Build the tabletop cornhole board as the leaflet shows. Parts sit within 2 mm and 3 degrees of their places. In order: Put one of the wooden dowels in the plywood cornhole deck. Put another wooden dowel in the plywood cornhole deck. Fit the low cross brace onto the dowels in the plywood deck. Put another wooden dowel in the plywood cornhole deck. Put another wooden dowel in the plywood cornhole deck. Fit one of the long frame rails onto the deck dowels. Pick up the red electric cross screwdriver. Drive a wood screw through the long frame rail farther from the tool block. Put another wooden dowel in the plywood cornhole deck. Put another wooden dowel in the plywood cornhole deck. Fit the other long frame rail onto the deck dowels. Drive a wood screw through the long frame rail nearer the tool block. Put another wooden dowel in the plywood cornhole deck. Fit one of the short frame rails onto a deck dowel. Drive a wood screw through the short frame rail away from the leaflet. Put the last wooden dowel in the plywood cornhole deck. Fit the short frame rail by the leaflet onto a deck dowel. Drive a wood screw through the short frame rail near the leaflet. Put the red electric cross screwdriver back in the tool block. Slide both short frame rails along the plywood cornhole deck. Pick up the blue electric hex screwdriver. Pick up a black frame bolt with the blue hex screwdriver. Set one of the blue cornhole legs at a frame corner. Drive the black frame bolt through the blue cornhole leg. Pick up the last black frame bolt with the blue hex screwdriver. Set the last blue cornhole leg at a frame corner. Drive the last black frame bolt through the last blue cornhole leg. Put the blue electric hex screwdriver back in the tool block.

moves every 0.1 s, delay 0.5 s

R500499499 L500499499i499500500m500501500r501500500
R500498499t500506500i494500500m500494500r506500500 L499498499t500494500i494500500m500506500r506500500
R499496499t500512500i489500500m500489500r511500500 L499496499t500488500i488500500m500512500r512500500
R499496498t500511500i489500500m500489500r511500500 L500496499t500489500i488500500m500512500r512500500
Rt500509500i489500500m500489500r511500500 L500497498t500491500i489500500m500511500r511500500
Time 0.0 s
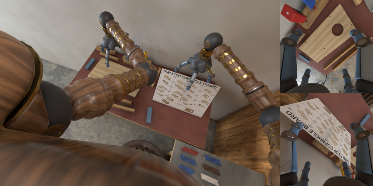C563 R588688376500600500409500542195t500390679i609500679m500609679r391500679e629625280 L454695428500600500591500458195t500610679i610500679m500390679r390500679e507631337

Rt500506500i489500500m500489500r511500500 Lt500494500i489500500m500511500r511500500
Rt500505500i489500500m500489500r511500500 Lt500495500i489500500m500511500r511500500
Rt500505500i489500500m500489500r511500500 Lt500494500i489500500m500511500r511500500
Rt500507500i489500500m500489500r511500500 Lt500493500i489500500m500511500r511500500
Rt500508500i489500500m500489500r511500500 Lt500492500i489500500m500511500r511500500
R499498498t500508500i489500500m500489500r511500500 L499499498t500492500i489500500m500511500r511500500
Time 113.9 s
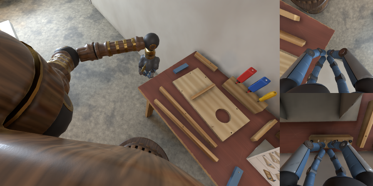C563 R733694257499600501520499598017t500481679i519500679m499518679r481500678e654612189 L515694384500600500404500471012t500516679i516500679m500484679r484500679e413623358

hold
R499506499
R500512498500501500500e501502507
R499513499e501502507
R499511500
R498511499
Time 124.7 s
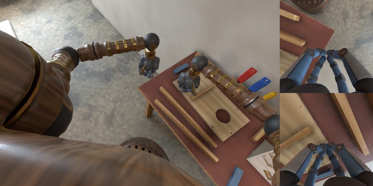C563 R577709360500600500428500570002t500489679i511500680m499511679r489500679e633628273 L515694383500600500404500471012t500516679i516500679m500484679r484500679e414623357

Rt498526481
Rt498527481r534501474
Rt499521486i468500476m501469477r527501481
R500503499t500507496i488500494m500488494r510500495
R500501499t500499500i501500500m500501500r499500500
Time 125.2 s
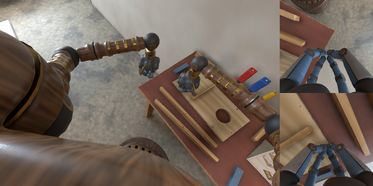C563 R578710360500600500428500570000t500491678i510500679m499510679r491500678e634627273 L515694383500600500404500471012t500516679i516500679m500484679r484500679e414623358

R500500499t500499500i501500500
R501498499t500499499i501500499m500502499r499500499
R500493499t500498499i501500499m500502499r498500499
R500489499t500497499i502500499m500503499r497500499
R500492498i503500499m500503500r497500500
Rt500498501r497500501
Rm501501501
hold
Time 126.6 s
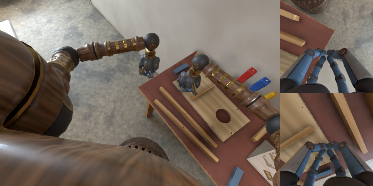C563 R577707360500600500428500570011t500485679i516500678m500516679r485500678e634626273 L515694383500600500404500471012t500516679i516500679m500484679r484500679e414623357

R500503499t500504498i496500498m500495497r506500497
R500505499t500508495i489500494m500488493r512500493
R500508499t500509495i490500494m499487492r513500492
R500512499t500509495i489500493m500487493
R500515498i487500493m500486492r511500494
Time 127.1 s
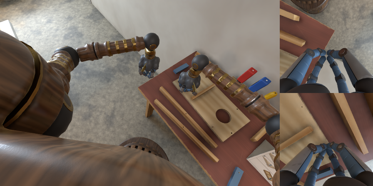C563 R577708360500600500428500570002t500489680i513500680m500511681r488500681e634627273 L515694383500600500404500471012t500516679i516500679m500484679r484500679e414623357

R500513498t500510494i487500492m500485491r514500492
hold
Rt500511493i485501491m500483490r515500491
Rt500512493i484501491m500482490r516500490
hold
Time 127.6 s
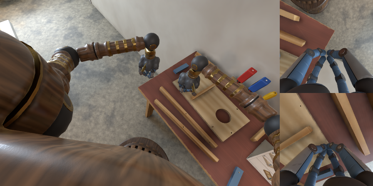C563 R578710361500600500428500570000t500490680i511500679m500510680r491500679e633628273 L515694384500600500404500471012t500516679i516500679m500484679r484500679e415623358

Rt500513493i483501490m500482489r517500490
R500510498t500510495i486500493m500485492r513500493
R500498498t500503499i495500498m500495498r505500498
R500485496500501500500t500499500i501500500m500501500r499500500e504493502
R499476488500504500500t500498500i502500500
R497475478500507500500t500496499i505500500m500505499r495500499
R495483466500512500500t500491500i509500500m500509499r491500499
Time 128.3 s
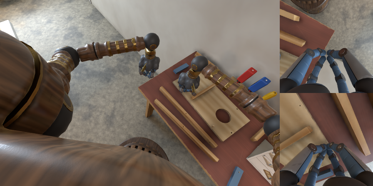C563 R578710361500600500428500570000t500490679i511499679m500509679r492500679e634628274 L516694384500600500404500471012t500516679i516500679m500484679r484500679e415624358

R494493458500516500500t500485501i514501499m499513499r486500499
R494498455500517500500t500484500i518501500m499517500r482500500e504516469
R494498455499517500500t500485499i517500500m500517500r482500501
R494498455499517500500i511500501r488500501
R493498454499517500500
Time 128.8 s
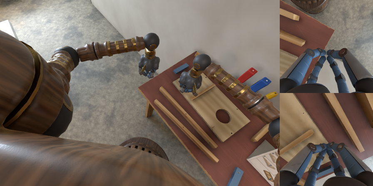C563 R576700351500600500437500578009t500485679i515499679m501514679r487500678e637628266 L515694383500600500404500471012t500516679i516500679m500484679r484500679e414623357

R493498454499517500500
R494498455499517500500e504504471
R494498455499517500500e510494476
R494498455498517500500e506499473
R494498458498517500500e502502473
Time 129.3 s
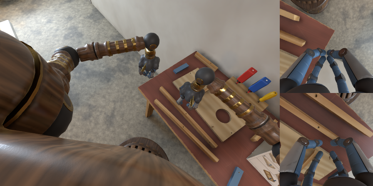C563 R573699330500600501462499593048t500466679i534500679m500533678r467500679e638638246 L515694383500600500404500471012t500516679i516500679m500484679r484500679e414623357

R495500463499516500500e508494480
R497506473499510500500e508492488
R498512484
R499509493
R500503498
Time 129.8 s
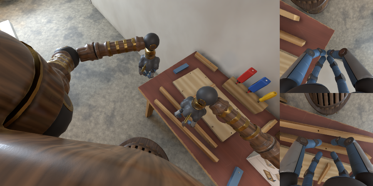C563 R569697305500600501495499600050t500465679i535500679m500535679r466500679e640640228 L515694383500600500404500471012t500516679i516500679m500484679r484500679e414623357

hold
hold
hold
R500509498
R501518497
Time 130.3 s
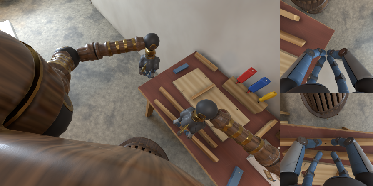C563 R568701295500600500507500600050t500465679i535500679m500535679r466500679e642638224 L515694384500600500404500471012t500516679i516500679m500484679r484500679e414624358

R501519497
R500517498
R499514499
R500512499
R500506499
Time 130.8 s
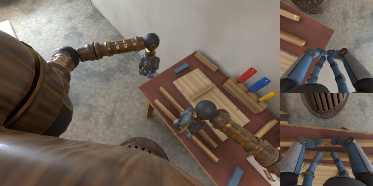C563 R568705295500600500507500600050t500465679i535500679m500535679r466500679e642638223 L515694384500600500404500471012t500516679i516500679m500484679r484500679e414623358

hold
R500500499
hold
hold
hold
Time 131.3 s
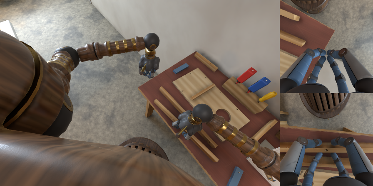C563 R568712295500600500507500600050t500465679i535500679m500535679r466500679e642639222 L515694384500600500404500471012t500516679i516500679m500484679r484500679e414624358

Rt500505500i495500500m500496500r505500500
hold
Rt500505500i495500500m500496500r505500500
Rt500505500i495500500m500495500r506500500
Rt500505500i495500500m500495500r506500500
Rt500505500i495500500m500495500r506500500
Rt500499500i494500500m500495500r506500500
Ri494500500m500495500r501500500
